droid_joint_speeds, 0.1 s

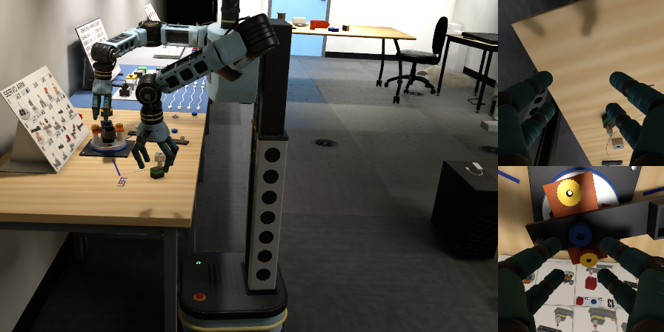R joints 91 21 -97 88 -93 81 157, 499 -36 132, 8 0 -100, -2 100 0, 36, tips 19 -26 131, 19 26 131, -19 25 131, -19 -26 131. L joints 31 121 -55 123 115 -63 162, 280 438 136, -6 -17 -98, 94 -34 0, 54, tips 19 35 131, 19 -35 131, -19 -35 131, -19 35 131. Torso joints 698. Base. Camera 201 1788 674, -12 -92 -37, -99 11 6

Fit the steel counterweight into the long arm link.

[0.00, 0.00, 0.00, 0.00, 0.00, 0.00, 0.00, 0.68, 0.000, 0.000, 0.000, 0.000, 0.000, 0.000, 0.000, 0.000, 0.000, 0.000, 0.000, 0.000, 0.00, 0.00, 0.00, 0.00, 0.00, 0.00, 0.00, 0.51, 0.000, 0.000, 0.000, 0.000, 0.000, 0.000, 0.000, 0.000, 0.000, 0.000, 0.000, 0.000, 0.000, 0.000, 0.000, 0.00]
